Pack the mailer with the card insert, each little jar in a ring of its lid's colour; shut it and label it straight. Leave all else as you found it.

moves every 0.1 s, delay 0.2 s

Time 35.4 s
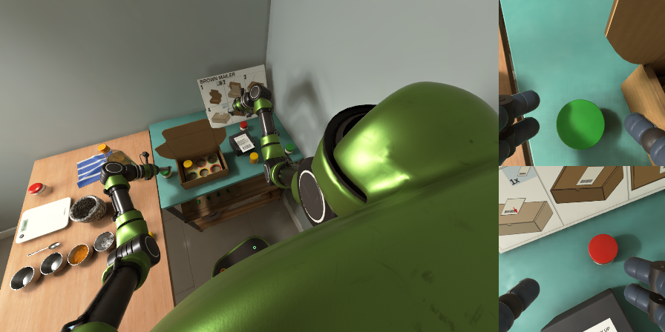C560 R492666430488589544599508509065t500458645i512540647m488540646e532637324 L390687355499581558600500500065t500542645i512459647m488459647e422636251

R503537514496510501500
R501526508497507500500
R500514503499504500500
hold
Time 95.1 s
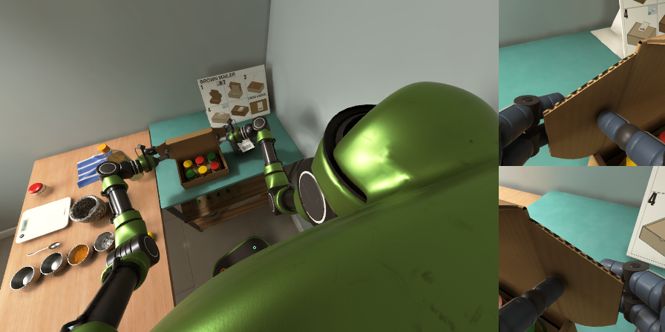C560 R467667396427547550557500582025t500478646i512520647m488520647e537649298 L398667367515547587599500483024t500521646i512480646m488479647e422637251

R501499490501517500500i500495500 L506498493500484500500i500505500
R500499491500517500500i500495500 L505498494500483500500i500505500
R500499491500517500500i500495500 L506498493501483500500t500501500i500505500
R500499490500516500500t500504499i500497499m500496499 L507499493501483500500i500501500m500502499
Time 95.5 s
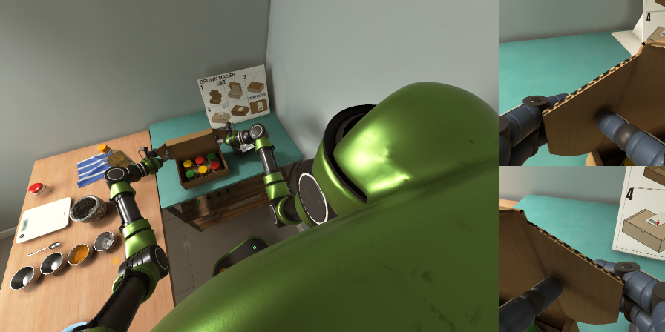C560 R467667394438547563571500570024t500476646i512514647m488522647e538651288 L399667366499547588600500501022t500521645i512486646m488477647e430643244

R500499488501516500500t500509497i500494497m500492498 L508499493501483500500t500495498i500503498m500506498
R499498488501517500500t500514495i500491495m500489496 L510499493500484500500t500489497i500506497m500510497
R498498488501517500500m500489496 L510498493500484500500t500487496i500509496m500512496
R496498488500517500500i500493498m500490497 L512498493500484500500t500491497
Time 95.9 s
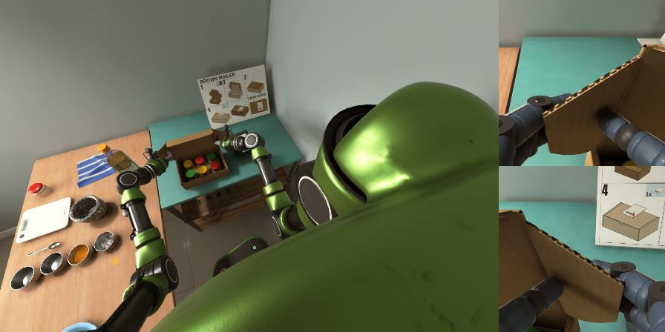C560 R468667391452547574584500554020t500479645i512511646m488520647e540652279 L401667363481547586598500522021t500521645i512488647m488478647e437647236

R495498487500517500500t500505499 L513499494500483500500t500494498i500506498m500510497
R493498486500516500500m500492498 L515499495501483501500i500505499
R491498485501515500500i500495499m500491498 L516498497501485501500
R489498486501513501500t500503499i500494498 L517498498501487500500t500496499i500505498m500507498
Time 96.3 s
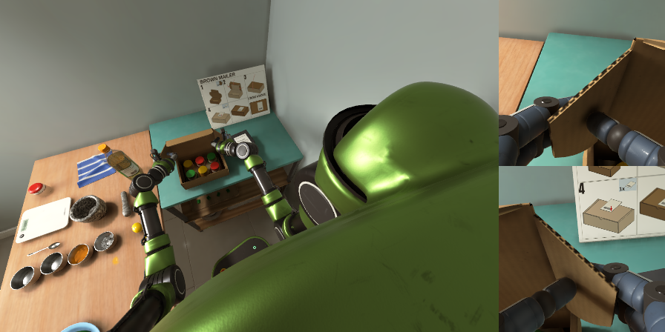C560 R467667388469547582594500535005t500488642i512505644m488515645e542653273 L404667361464548580591500541006t500512642i512494644m488484645e443649231

R489499488500509501500t500503500i500493498m500493498 L516499499500491500500i500507498
R490499490500506500500t500503500i500492497 L514499500500494500500t500497500
R491499491500503500500t500504500i500491497 L512499500i500508497
R491500493t500505499i500490496m500496499 L511500501t500497499i500509496m500504499
